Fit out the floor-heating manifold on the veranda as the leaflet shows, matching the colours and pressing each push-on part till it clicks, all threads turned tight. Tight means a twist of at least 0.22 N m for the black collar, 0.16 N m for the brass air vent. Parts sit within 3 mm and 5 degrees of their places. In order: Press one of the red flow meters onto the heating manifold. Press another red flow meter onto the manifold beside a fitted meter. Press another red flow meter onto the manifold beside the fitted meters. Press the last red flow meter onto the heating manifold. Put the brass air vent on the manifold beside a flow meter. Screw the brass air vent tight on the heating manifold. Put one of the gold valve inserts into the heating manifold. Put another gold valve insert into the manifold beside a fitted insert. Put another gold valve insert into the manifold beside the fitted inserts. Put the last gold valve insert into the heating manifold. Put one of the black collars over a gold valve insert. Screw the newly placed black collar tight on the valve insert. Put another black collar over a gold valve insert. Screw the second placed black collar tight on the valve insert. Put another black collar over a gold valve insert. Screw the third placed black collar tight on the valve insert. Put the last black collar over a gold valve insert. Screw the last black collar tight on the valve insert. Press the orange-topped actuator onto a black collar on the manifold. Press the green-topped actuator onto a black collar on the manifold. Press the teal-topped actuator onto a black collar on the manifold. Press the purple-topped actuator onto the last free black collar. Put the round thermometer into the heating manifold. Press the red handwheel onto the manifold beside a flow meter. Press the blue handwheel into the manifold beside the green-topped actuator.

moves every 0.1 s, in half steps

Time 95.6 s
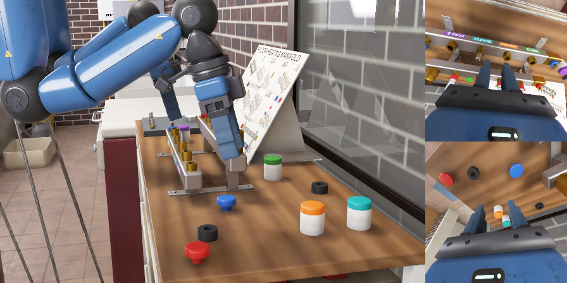C515 R507558452525597496516500599052e420533463 L477558531525597504482501598026e398533569

L475514601
L476514600501500502504
L477514601
L477516601
L475514601
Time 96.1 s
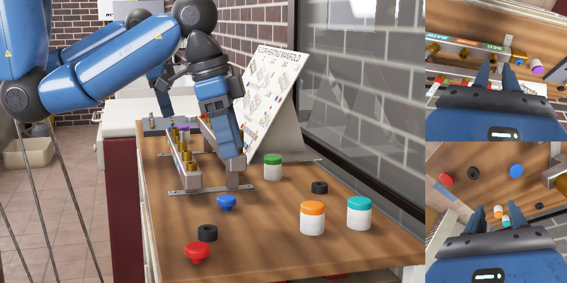C515 R507558452525597496516500599052e420533463 L470563562524597504482501598030e381531572

L475514601
L476512602
L476512602
L477512601501500502500
L479510603
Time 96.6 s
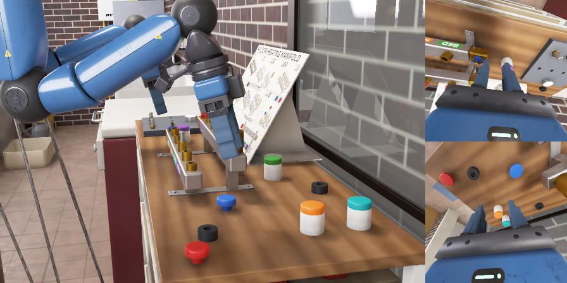C515 R507558452525597496516500599052e420533463 L463566589524597503482501598030e376530561

L478508606501500502500
L478508606502500503500
L477508604
L474508604501500502500
L470508602
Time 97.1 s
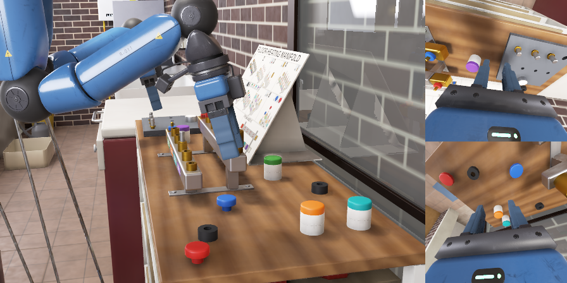C515 R507558452525597496516500599052e420533463 L456568617523597503483501599030e389532560

L469508600502498499500
L470510589502498496500
L474512571
L483516546502500499500
L492518526
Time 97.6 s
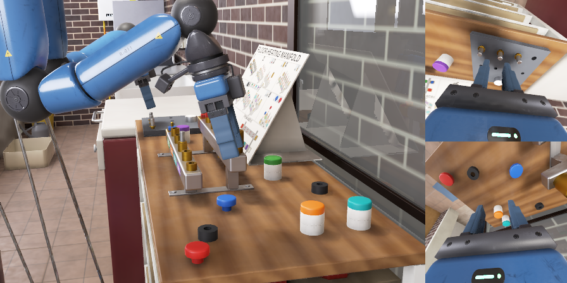C515 R507558452525597496516500599052e420533463 L449572638526597504482501598030e397533568

L497514510
L500508503
hold
hold
hold
hold
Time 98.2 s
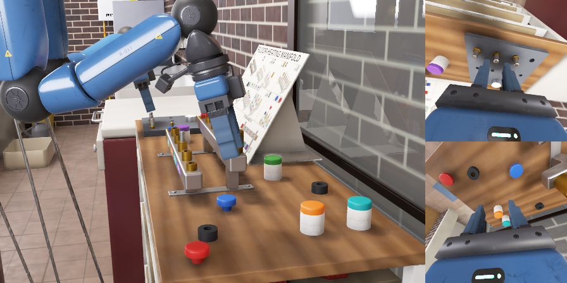C515 R507558452525597496516500599052e420533463 L449574640525597504482500598030e397533568

hold
L499516498
L499532498
L500534500
L500530500500500500470
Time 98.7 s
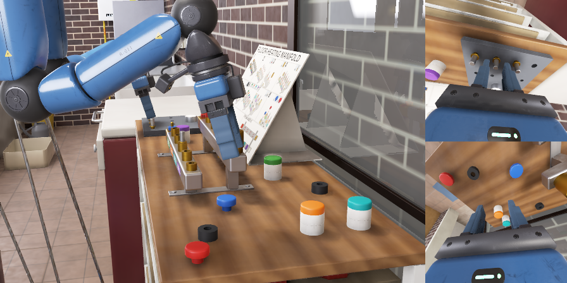C515 R507558452525597496516500599052e420533463 L449580640525597504482500598030e397533567

L500522500
L500512500
hold
hold
L500502500
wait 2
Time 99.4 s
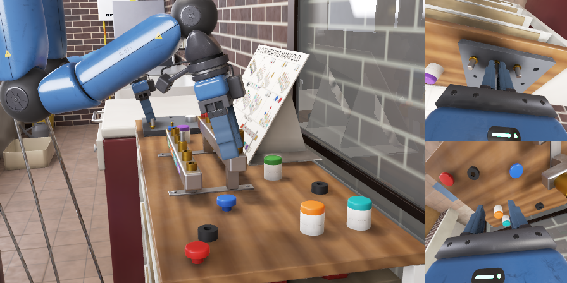C515 R507558452525597496516500599052e420533463 L449582639525597504482500598010e396533567

hold
L500480500
L500458497
L507446487
L515444473
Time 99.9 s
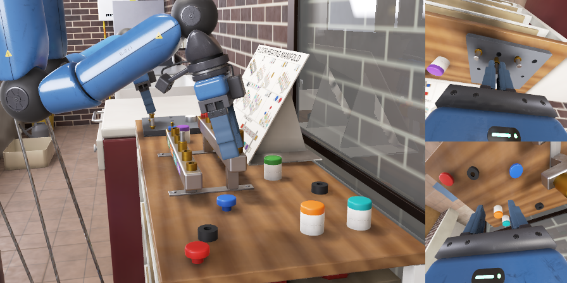C515 R507558452525597496516500599052e420533463 L450574637525597504482500598010e396533567

L524446453
L530454434
L531466415
L528476402
L527482398
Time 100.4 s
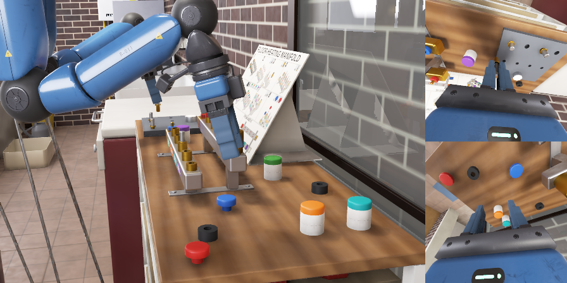C515 R507558452525597496516500599052e420533463 L458563616525597505482500598010e390532561

L526486396
L526488396
L526490396
L526490396
L526488396
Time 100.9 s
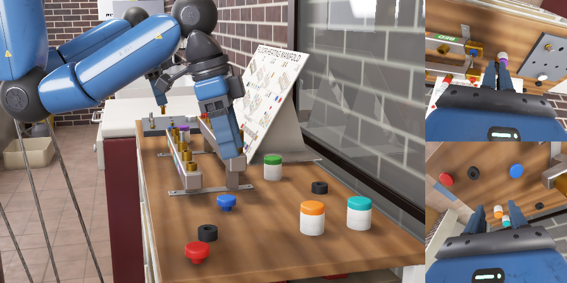C515 R507558452525597496516500599052e420533463 L464560591525597505482499598010e378530562

L527490395
L529490394
L529492394
L530494395
L530496395
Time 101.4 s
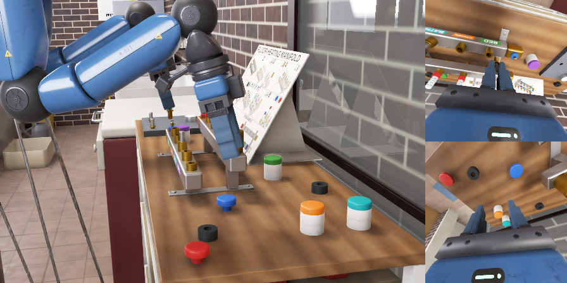C515 R507558452525597496516500599052e420533463 L472558559525597505482500598010e383532572

L530498398
L527500408
L522504424
L514512449
L508516474
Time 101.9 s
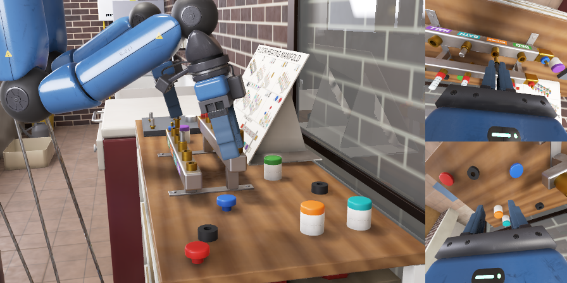C515 R507558452525597496516500599052e420533463 L477559540525597505482500598010e396533570

L504514489
L500508497
hold
L500500500
hold
hold
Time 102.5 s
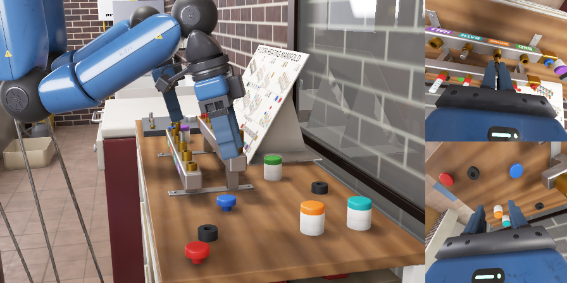C515 R507558452525597496516500599052e420533463 L478561539525597504482500598010e396533570

hold
L501504502
L501510502
L498514501
L498516501
L500520500
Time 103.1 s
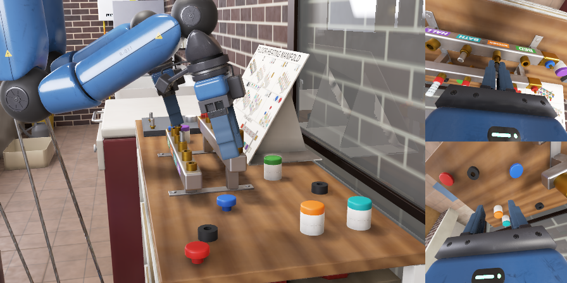C515 R507558452525597496516500599052e420533463 L478564539525597504482500598010e395533570

L500522500
L500518500
L500512500
hold
hold
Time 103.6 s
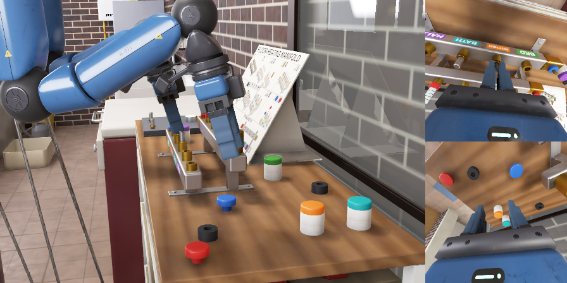C515 R507558452525597496516500599052e420533463 L478568539526597504482500598010e394533571

L500502500501500502516
hold
hold
hold
hold
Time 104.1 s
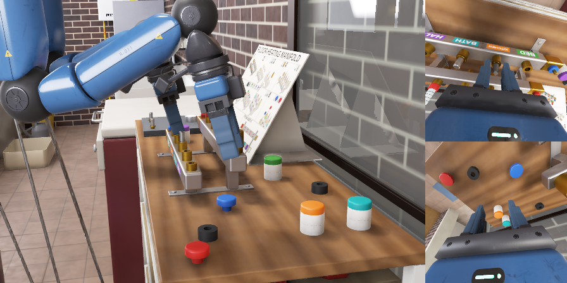C515 R507558452525597496516500599052e420533463 L478568539525597505482500598026e394533571

hold
L497476500
L494454499
L492452506
L488460517
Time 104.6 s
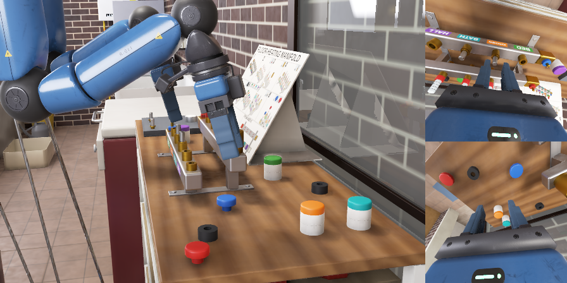C515 R507558452525597496516500599052e420533463 L476560540525597505482500598026e395533570

L483476541
L480490566
L475502588
L475510601500500500500
L475514605
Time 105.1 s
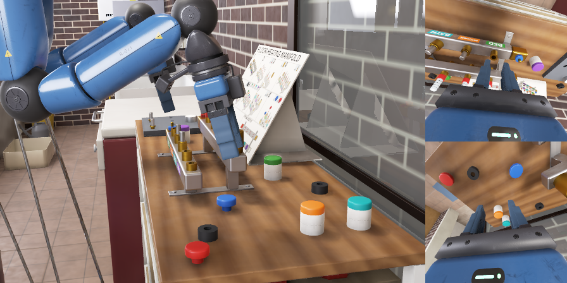C515 R507558452525597496516500599052e420533463 L470559562525597504482500598026e384532572

L475516605501500502504
L475516605
L475514605
L474514606
L475514608
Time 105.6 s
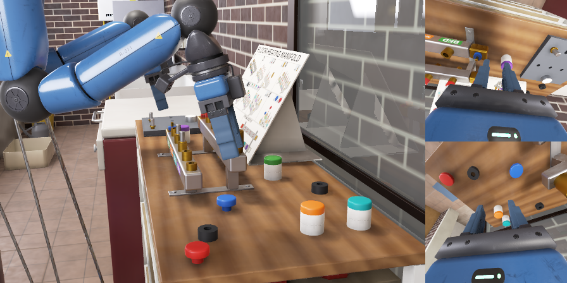C515 R507558452525597496516500599052e420533463 L463563590524597504483501598030e377530563

L475514608
L477514607
L475512608
L472512608
L471512606
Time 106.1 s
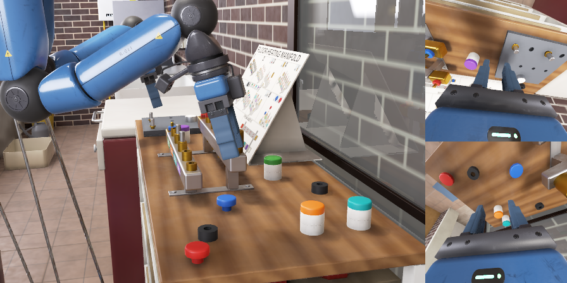C515 R507558452525597496516500599052e420533463 L456567619524597504483501598030e388532560

L471510606
L469510607
L468510606502500499500
L472512595
L479514580
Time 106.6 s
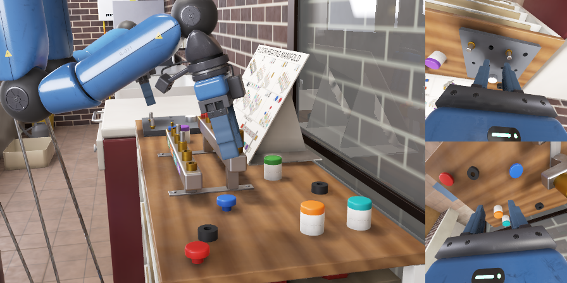C515 R507558452525597496516500599052e420533463 L448570646525597504483501599030e399533573

L486518554
L492520529
L496514511502498499500
L498508501
L502504499
